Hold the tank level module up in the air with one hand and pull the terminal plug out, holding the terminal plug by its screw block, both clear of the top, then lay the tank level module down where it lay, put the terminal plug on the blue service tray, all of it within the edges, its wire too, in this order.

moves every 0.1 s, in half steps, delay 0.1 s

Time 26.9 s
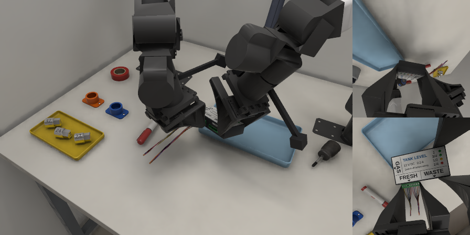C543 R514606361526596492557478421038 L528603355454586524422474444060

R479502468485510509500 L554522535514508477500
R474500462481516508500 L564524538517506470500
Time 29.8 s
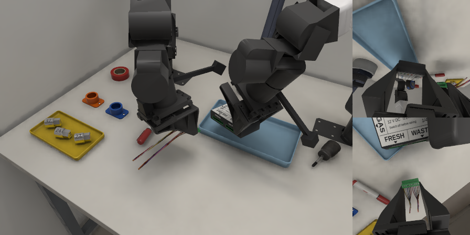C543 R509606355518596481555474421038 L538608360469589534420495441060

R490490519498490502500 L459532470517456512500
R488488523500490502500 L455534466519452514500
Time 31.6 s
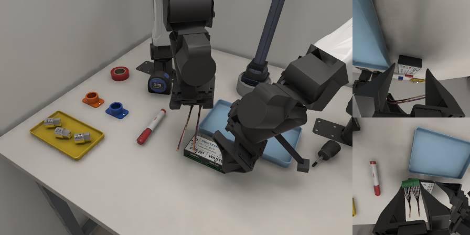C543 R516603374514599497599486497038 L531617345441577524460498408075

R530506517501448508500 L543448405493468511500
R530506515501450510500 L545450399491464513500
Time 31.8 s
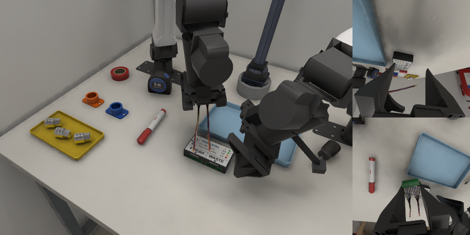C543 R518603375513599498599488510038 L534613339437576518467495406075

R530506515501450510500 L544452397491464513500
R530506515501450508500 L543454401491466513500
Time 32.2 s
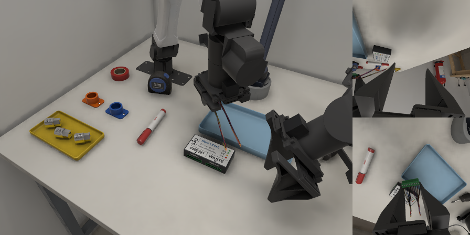C543 R525604378506600502589493545038 L543604318429570497492487401075

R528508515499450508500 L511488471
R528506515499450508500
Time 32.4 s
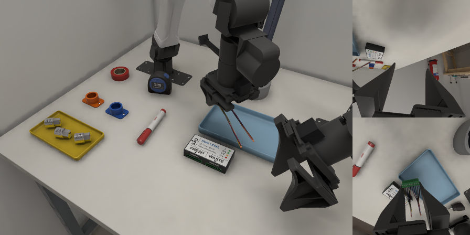C543 R528605379503600503581496559038 L544603315429570494496486401075

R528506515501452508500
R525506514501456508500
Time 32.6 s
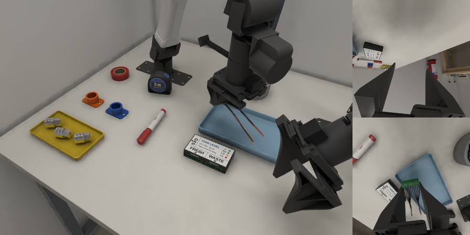C543 R530606381500600503570498571038 L544603315428570493496486401075

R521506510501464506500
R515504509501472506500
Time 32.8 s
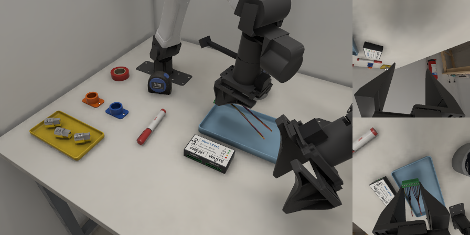C543 R532606382498600503563499578038 L544603315428570493496486401075

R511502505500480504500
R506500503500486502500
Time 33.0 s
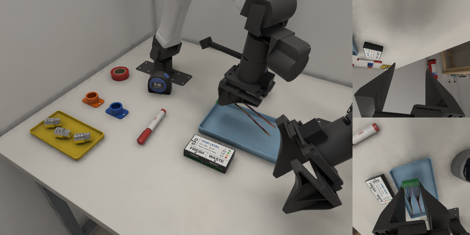C543 R533606382496600503556500583038 L544603315428570493496486401075

hold
hold
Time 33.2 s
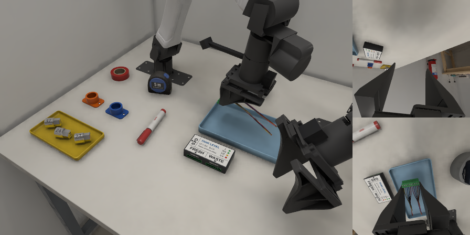C543 R534606383496600503553500585038 L544603315428570493496486401075

hold
R500510500500498504500
R502522500501496506500
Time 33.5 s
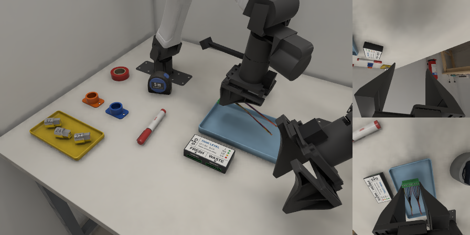C543 R534606383496600503552500585038 L544603315428570493496486401075

R506540499503494510500
R508554499505492512500
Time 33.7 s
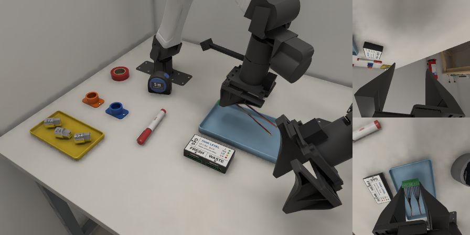C543 R534608383494600503551500586038 L544603315428570493496486401075

R510564499505492514500
R510564497505492514500
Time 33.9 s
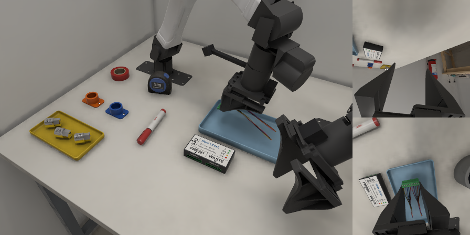C543 R535613383491599505549501587038 L544603315428570493496486401075

R508554497505492512500
R502542500505494510500
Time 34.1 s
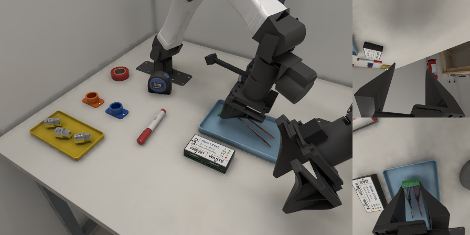C543 R536619383486599506547501588038 L544603315428570493496486401075

R500528500503498508500
R500516500500500504511
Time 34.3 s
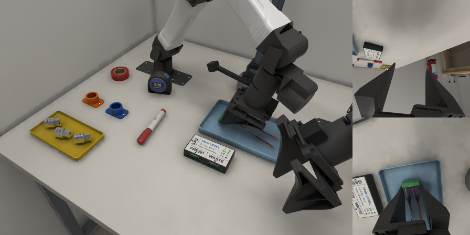C543 R536624383483598508545501589038 L544603315428570493496486401075

R500508500500500502500
hold
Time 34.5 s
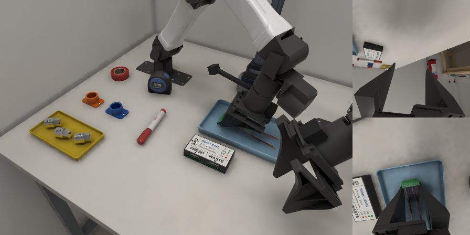C543 R536625383482598508545501589042 L544603315428570493496486401075

hold
hold
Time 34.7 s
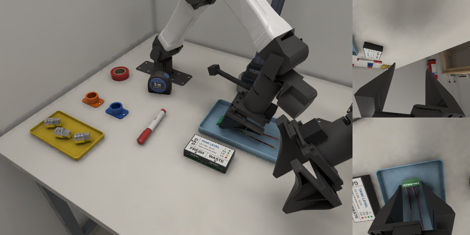C543 R536625383481598508545501589049 L544603315428570493496486401075

R500494500
R500486500500500500507
R498472500
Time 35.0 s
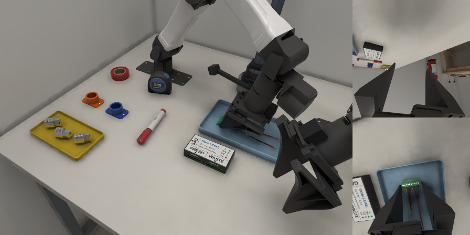C543 R536624383481598508545501589056 L544603315428570493496486401075

R494456503498500498513
R485444509495500492500
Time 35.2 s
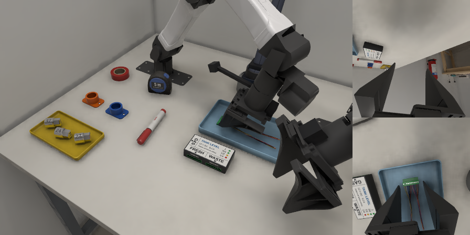C543 R536622382482598508545501589066 L544603315428570493496486401075

R473436517493498487506
R462434522490498481500
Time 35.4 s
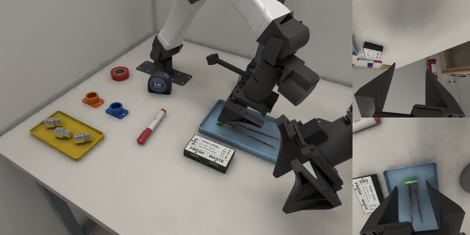C543 R535616383485599506545502589075 L544603315428570493496486401075

R458438524490500479500
R466450519492500483500
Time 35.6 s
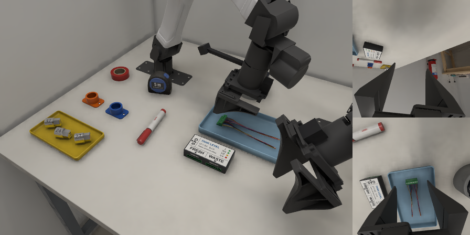C543 R531610385491600502545502589075 L544603315428570493496486401075

R477466514495500488500
R487482507
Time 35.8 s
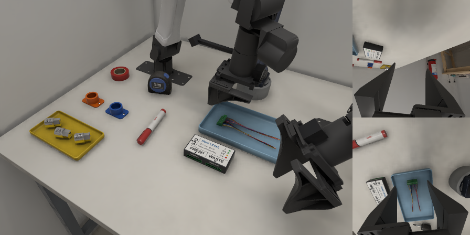C543 R528605387497600500545502589075 L544603315428570493496486401075

hold
hold
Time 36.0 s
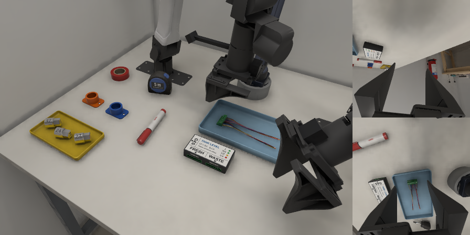C543 R527604388497600499545502589075 L544603315428570493496486401075

hold
hold
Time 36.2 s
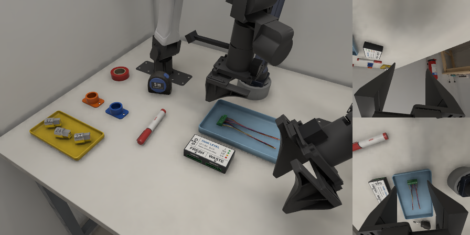C543 R527604388497600499546502589075 L544603315428570493496486401075

hold
hold
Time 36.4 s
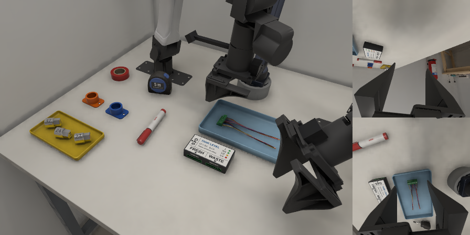C543 R527604388497600499546502589075 L544603315428570493496486401075

hold
hold
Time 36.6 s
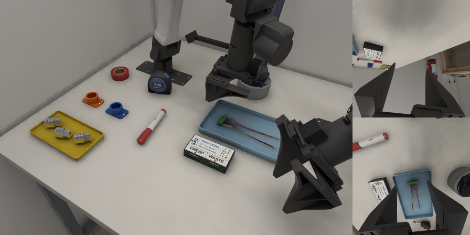C543 R527604388497600499546502589075 L544603315428570493496486401075

hold
hold
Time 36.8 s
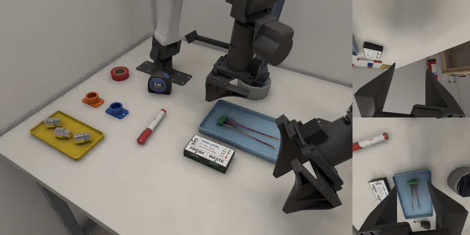C543 R527604388497600499546502589075 L544603315428570493496486401075

done
